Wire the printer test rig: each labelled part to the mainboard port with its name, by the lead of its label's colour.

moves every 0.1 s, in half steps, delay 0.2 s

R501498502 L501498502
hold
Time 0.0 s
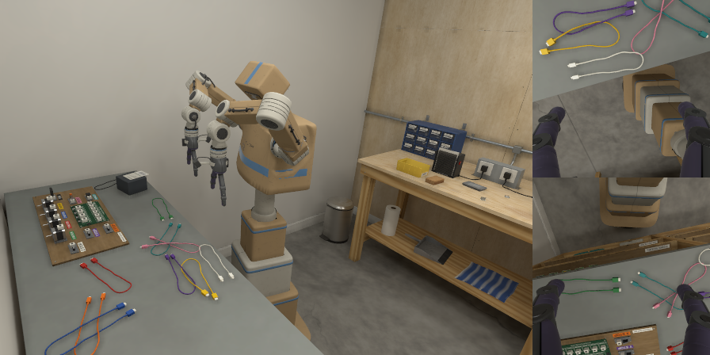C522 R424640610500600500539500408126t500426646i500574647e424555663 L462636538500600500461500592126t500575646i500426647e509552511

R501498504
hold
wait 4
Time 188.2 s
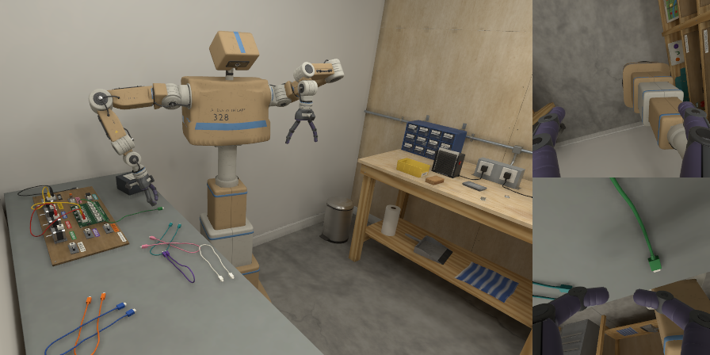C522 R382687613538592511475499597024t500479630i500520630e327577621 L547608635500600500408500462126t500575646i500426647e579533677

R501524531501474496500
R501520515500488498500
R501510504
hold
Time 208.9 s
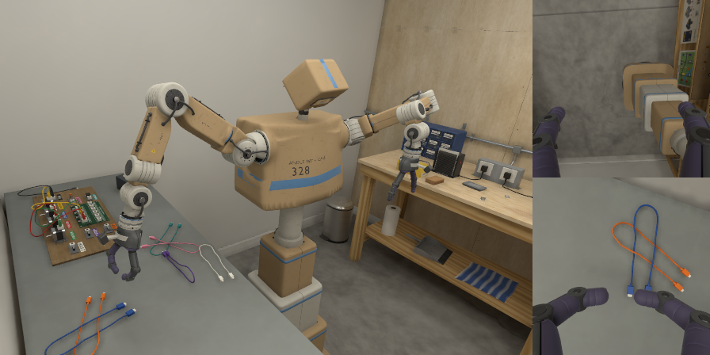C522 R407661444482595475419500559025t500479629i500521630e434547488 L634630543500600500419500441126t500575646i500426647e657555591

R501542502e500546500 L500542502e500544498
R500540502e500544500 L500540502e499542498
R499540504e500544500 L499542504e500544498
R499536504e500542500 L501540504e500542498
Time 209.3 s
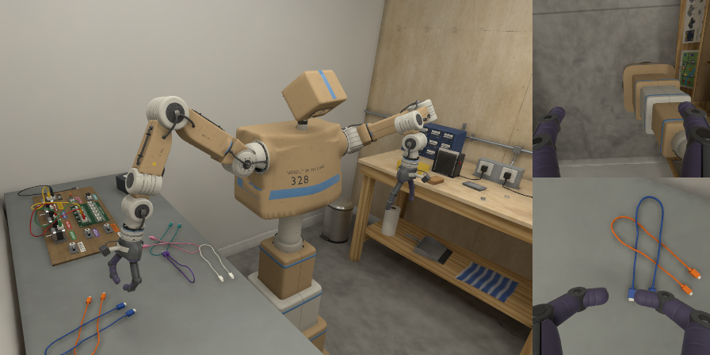C522 R407670444482595475419500559025t500479629i500521630e433556488 L634639543500600500419500441126t500575646i500426647e657564591

R501540504e500544500 L501542504e500544498
R501540502e500544500 L501540504e500542498
R501538502e500544500 L501540504e500542498
R500530502e503538503 L500532502e498538500
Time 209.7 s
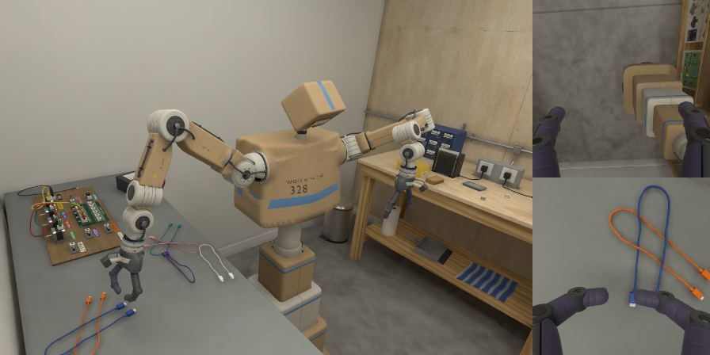C522 R407679444482595475419500559025t500479629i500521630e433565488 L634648543500600500419500441126t500575646i500426647e657573591

R499518504e505528505 L500520502e496528499
R501508504
L501500504
hold
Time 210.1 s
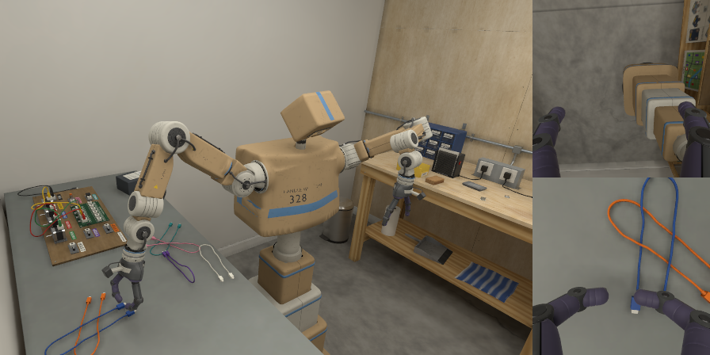C522 R407685444482595475419500559025t500479629i500521630e434571490 L634654543500600500419500441126t500575646i500426647e656579591

hold
hold
R494498507501506496500
R487496511502512490500
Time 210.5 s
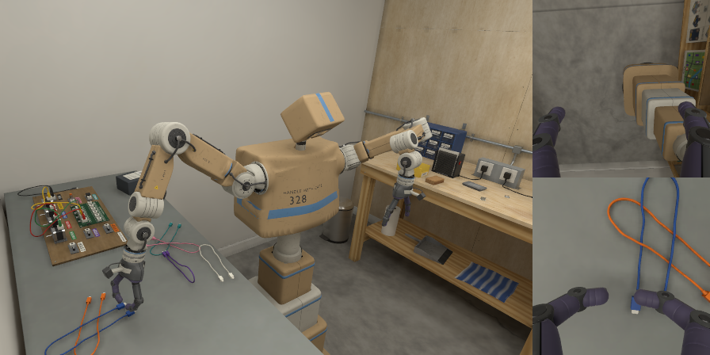C522 R407685444482595475419500559025t500479629i500521630e434571489 L634654543500600500419500441126t500575646i500426647e656579591

R475498518507522481500
R465500526511530472500
R459502531514532468500
R456500535516530467500
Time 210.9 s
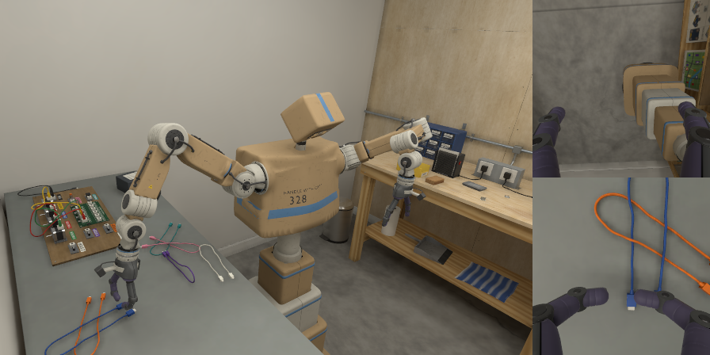C522 R402686447491598482429507570025t500479629i500521630e431573491 L634654543500600500419500441126t500575646i500426647e656579591

R462502536523522466500
R471504534525512467500
R483504529528498470500
R492504525528486472500
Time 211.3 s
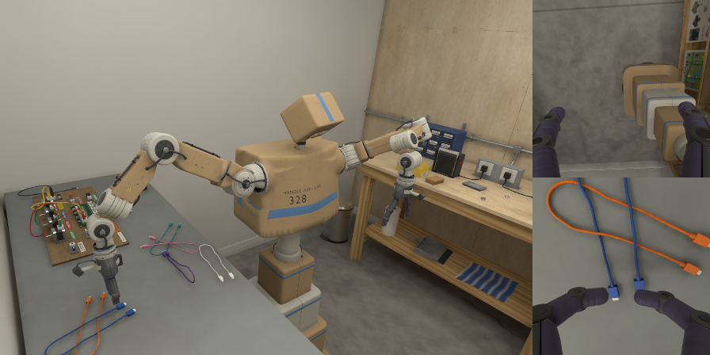C522 R395687454513599496444510582025t500479629i500521630e425582490 L634654543500600500419500441126t500575646i500426647e656579591

R503504521527476476500
R510508517524470479500
R513514514519472482500
R512522511514478485500
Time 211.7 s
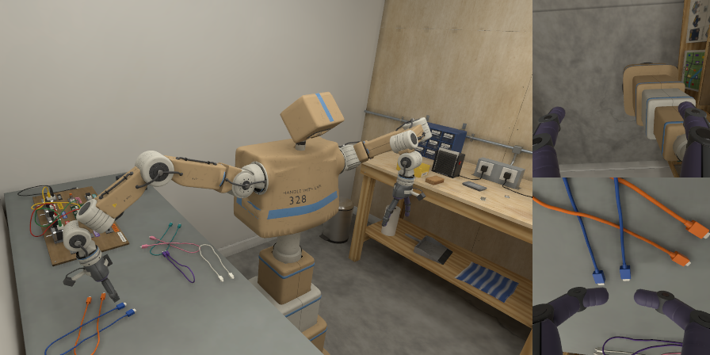C522 R395688459529594518434506575025t500479629i500521630e424595482 L634654543500600500419500441126t500575646i500426647e657579591

R508522508508488492500
R503520505
R501510504500498500500
hold
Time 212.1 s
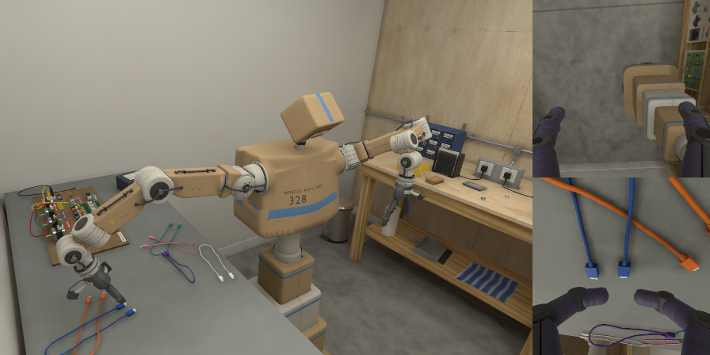C522 R397693460533590528427506568025t500479629i500521630e424604478 L634654543500600500419500441126t500575646i500426647e657579591

hold
hold
R499520504500502500500
R496540507500502498500
R496542507
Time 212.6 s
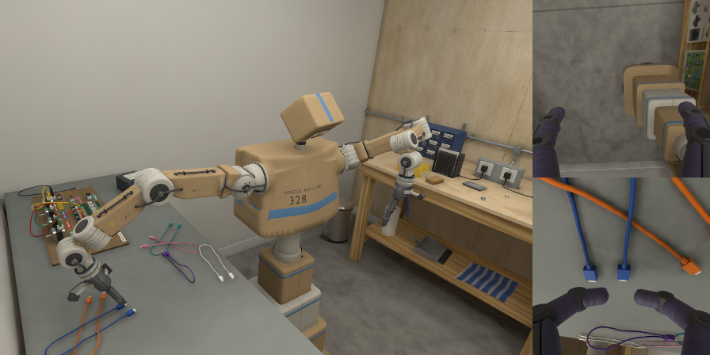C522 R397694460533590528426506567025t500479629i500521630e424606478 L634654543500600500419500441126t500575646i500426647e656579591

R497524503
R499512504
R501506504
hold
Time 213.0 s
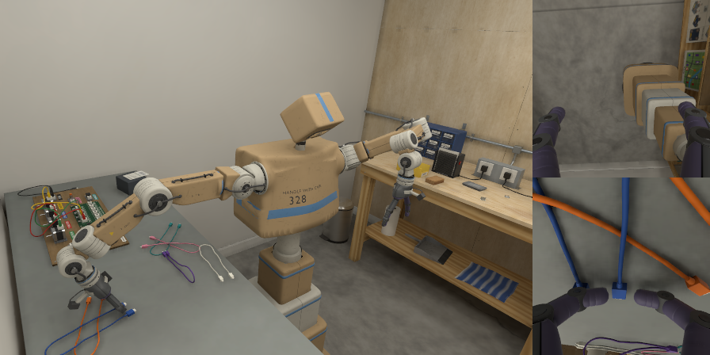C522 R396701460534590528427506568025t500479629i500521630e423613478 L634654543500600500419500441126t500575646i500426647e657579591

hold
hold
Rt500506500i500496500
hold
Ri500496500
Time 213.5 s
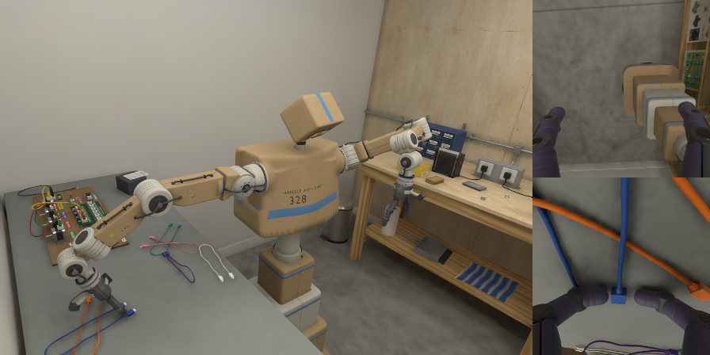C522 R396702461534590528427506568023t500480630i500520630e423613478 L634654543500600500419500441126t500575646i500426647e657579591

Rt500503500i500496500
Ri500496501
Rt500502500i500496500
Rt500501499i500495498
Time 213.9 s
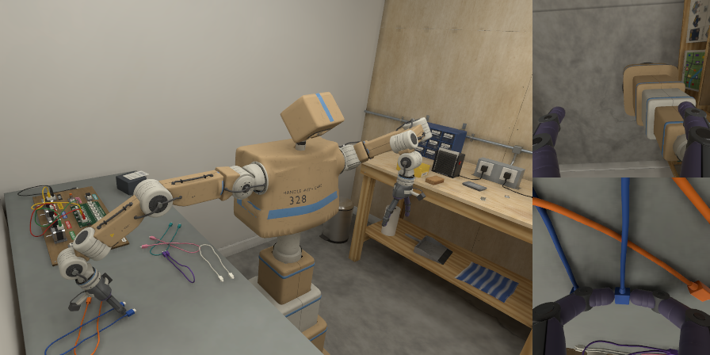C522 R396702461534590528427506568014t500485630i500516631e423613478 L634654543500600500419500441126t500575646i500426647e657579591

Rt500507495i500486491
Rt500513490i500478484
Rt500514490i500478484
Rt500515491i500476484
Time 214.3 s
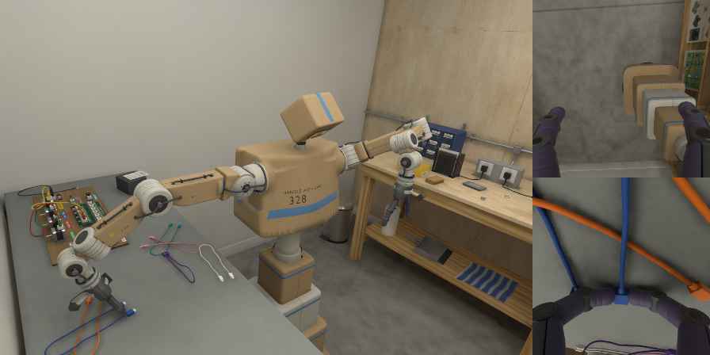C522 R396702461534590528427506568011t500486628i500514630e423613478 L634654543500600500419500441126t500575646i500426647e657579591

hold
hold
hold
R501486504
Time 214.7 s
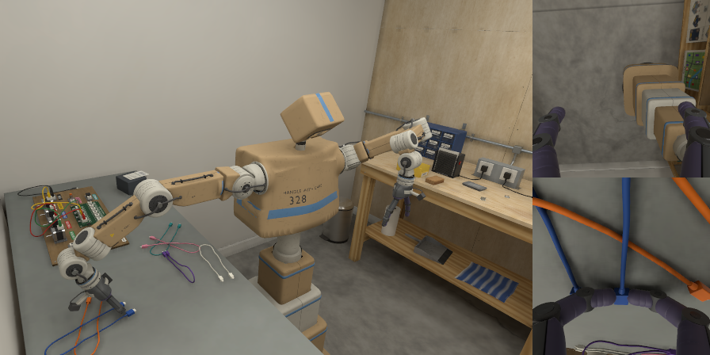C522 R396702461534590528427506568010t500487629i500514630e423613478 L634654543500600500419500441126t500575646i500426647e657579591

R500472502
R495450497495498503500
R488430489493496504500
R479414476490494508500
R474402465485492509500
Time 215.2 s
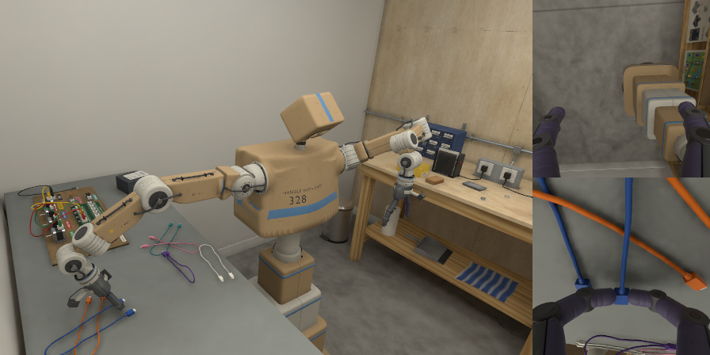C522 R395696460532591527426506567010t500487629i500514630e424605478 L634654543500600500419500441126t500575646i500426647e657579591

R471394458481490510500
R473390458479486511500
R476384457478484515500
R480382458478484515500
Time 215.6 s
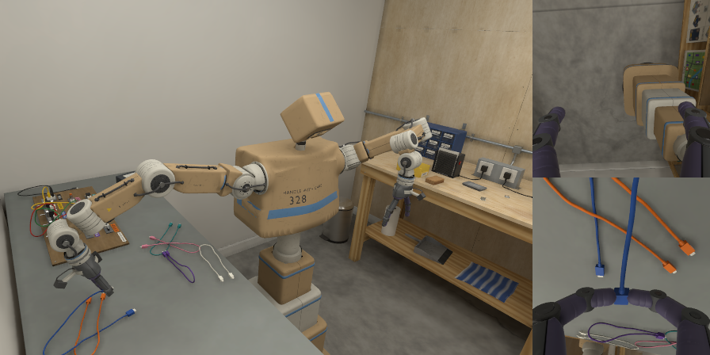C522 R389676451525595518422508562010t500487629i500514630e426593480 L634654543500600500419500441126t500575646i500426647e657579591

R483384461476484515500
R485382461474482514500
R488384466474480514500
R492380467471480516500
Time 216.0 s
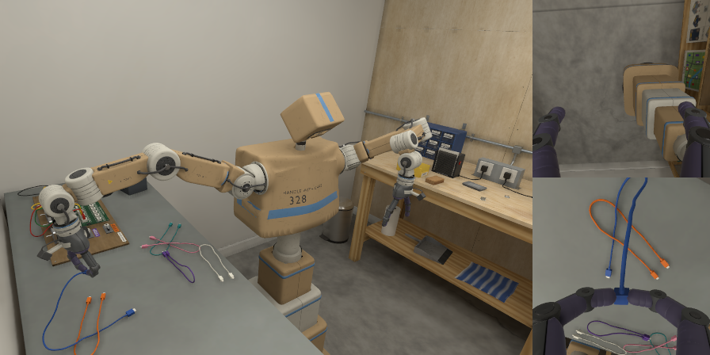C522 R385652442512599504414509550010t500487629i500514630e430582483 L634654543500600500419500441126t500575646i500426647e657579591

R495380470471482516500
R497378472471482516500
R501380478471482518500i500475482
R505382481469482517500
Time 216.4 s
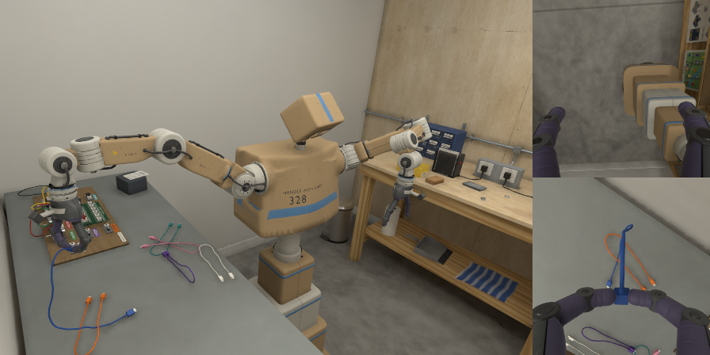C522 R383628434502599486407507536010t500487629i500514630e433573488 L634654543500600500419500441126t500575646i500426647e656579591

R511390490474484514500
R513404497479488511500
R512432501485494509500
R507460504493498504500
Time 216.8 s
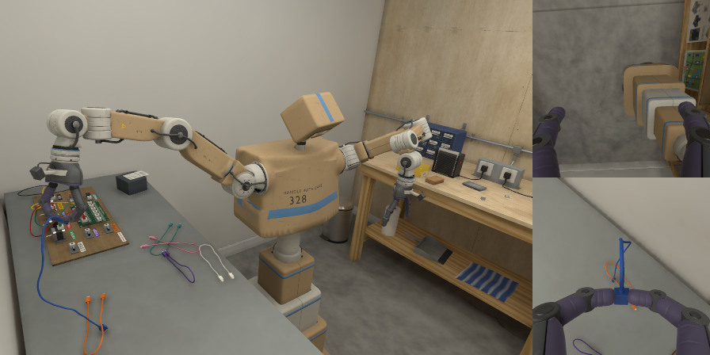C522 R384604429494594467403502523010t500487629i500514630e436566494 L634654543500600500419500441126t500575646i500426647e656579591

R503480503
hold
hold
R501496504
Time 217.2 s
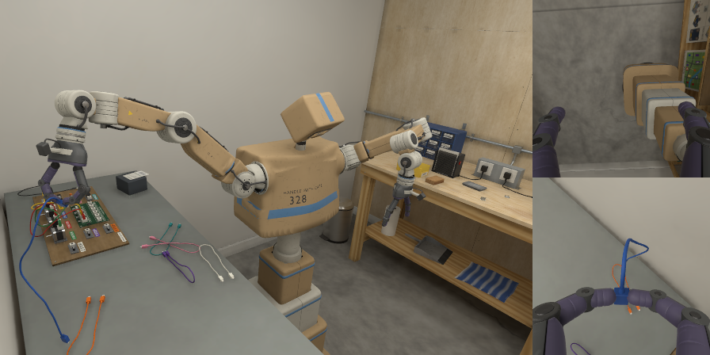C522 R385597429492592462402500522010t500487629i500514630e437564495 L634654543500600500419500441126t500575646i500426647e656579591

hold
R501488504e502490499 L501490502e499492498
R501474504e500478498 L501474502e499478498
R499458504e494470499 L500458502e498462500
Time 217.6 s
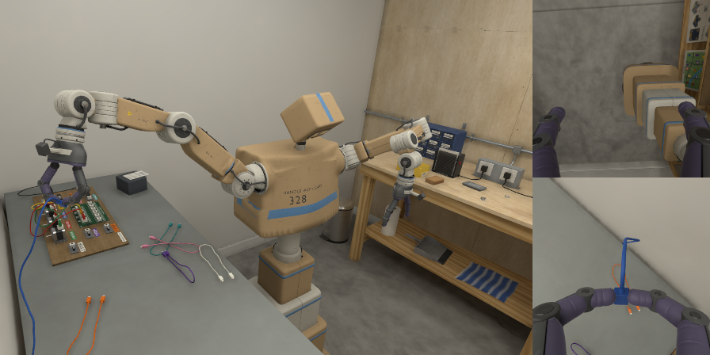C522 R385597429492592462402500522010t500487629i500514630e437564495 L634654543500600500419500441126t500575646i500426647e656579591

R499446504e489470495 L499448504e496452499
R499444504e489468493 L499444504e496450499
R501448504e491466496 L501450504e498454500
R501452504e493464496 L501454502e499456498
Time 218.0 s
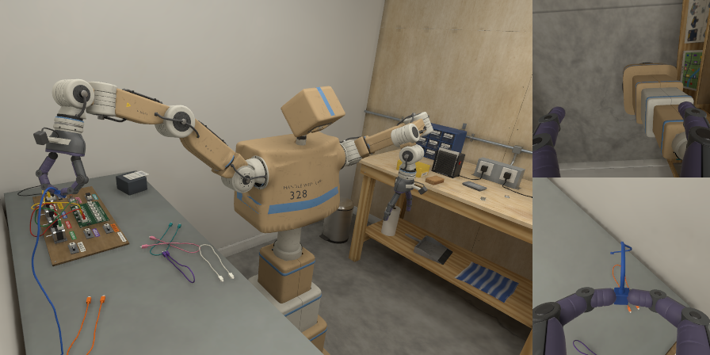C522 R385588429491592462402500522010t500487629i500514630e436557494 L634645543500600500420500441126t500575646i500426647e656569592

R501452504e495464497 L501454502e499456498
R501456504e495464497 L500456502e499458498
R501458504e493468496 L499460504e499460498
R501460504e492466498 L499462504e500462498
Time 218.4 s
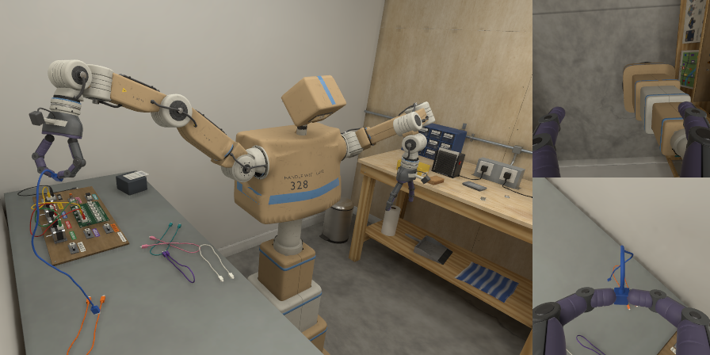C522 R385578429492592462402500522010t500487629i500514630e434549494 L634635543500600500419500441126t500575646i500426647e656560592

R501472502e493466502 L501474504e503468497
Re496484501
R501496504
Rt500514492i500475481
